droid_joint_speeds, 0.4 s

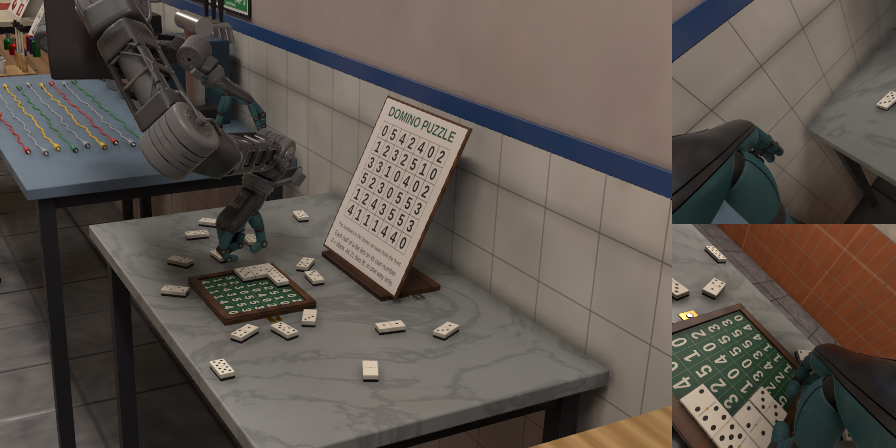R joints 28 53 -71 116 60 -103 -150, 269 -254 46, 9 8 -99, -85 -52 -12, 19, tips 17 23 106, 17 71 108, 7 44 73, -10 41 65. L joints -58 41 24 144 26 -53 26, 295 352 154, 0 0 -100, -100 0 0, 96, tips 15 12 123, 21 -106 124, 4 -106 125, -13 -107 122. Torso joints 425. Camera 166 -2021 755, 15 93 -34, 99 -15 2

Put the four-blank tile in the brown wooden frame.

[0.56, -0.43, -1.13, 0.22, 0.03, -0.02, 0.49, 0.80, 0.000, 0.000, 0.000, 0.000, 0.000, 0.000, 0.000, 0.000, 0.000, 0.000, 0.000, 0.000, 0.00, 0.00, -0.01, -0.01, -0.01, 0.01, 0.00, 0.00, 0.000, 0.000, 0.000, 0.000, 0.000, 0.000, 0.000, 0.000, 0.000, 0.000, 0.000, 0.000, 0.003]
